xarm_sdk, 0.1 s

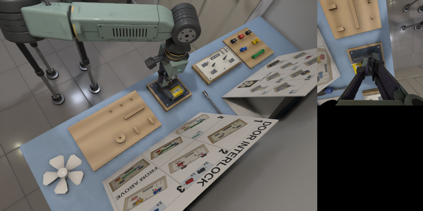R 703 347 89, 0 0 -100, -100 2 0, 6. Camera 979 96 642, -32 31 -90, 42 89 16
arm.set_servo_cartesian([702.7, 346.9, 89.1, -179.9, -0.1, -91.0])
arm.set_gripper_position(44)

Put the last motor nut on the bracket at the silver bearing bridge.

arm.set_servo_cartesian([702.7, 346.9, 88.1, -179.9, -0.1, -91.0])
arm.set_gripper_position(116)
